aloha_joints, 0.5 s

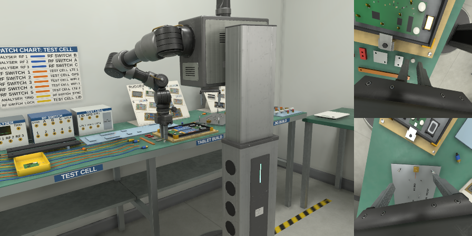R joints 98 34 -119 107 -65 -1 -152, 492 -258 142, 0 0 -100, 72 69 0, 100. L joints 79 19 -120 122 -66 -27 -77, 341 162 33, 0 0 -100, -100 -6 0, 21. Torso joints 813. Base. Camera -915 798 434, 85 -49 -21, -50 -86 -4
[1.371, 0.339, -2.100, 2.124, -1.147, -0.464, -1.343, 0.19, 1.704, 0.587, -2.071, 1.868, -1.135, -0.016, -2.654, 0.91, 0.813, 0.000, 0.000, 0.000]

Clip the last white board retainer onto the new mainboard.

[1.334, 0.343, -2.108, 2.080, -1.124, -0.486, -1.392, 0.19, 1.704, 0.586, -2.071, 1.869, -1.135, -0.017, -2.654, 0.91, 0.813, 0.000, 0.000, 0.001]
